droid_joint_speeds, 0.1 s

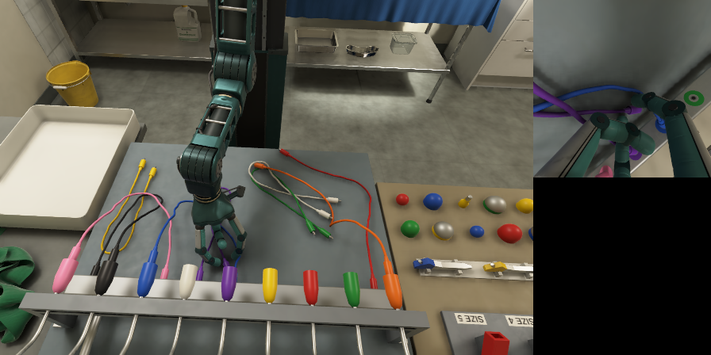R joints 9 9 83 -2 -94 -33, 499 -21 870, 55 24 -80, 73 32 60, 35, tips 0 30 106, 20 12 152, -21 12 152. Torso joints 824. Base. Camera 780 67 1526, -61 0 -79, -3 100 3

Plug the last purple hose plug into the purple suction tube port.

[-0.07, 0.15, -0.21, 0.01, 0.10, 0.24, 0.76, 0.000, 0.000, 0.000, 0.000, 0.000, 0.000, 0.000, 0.000, 0.000, 0.000, 0.000, 0.000, 0.00]
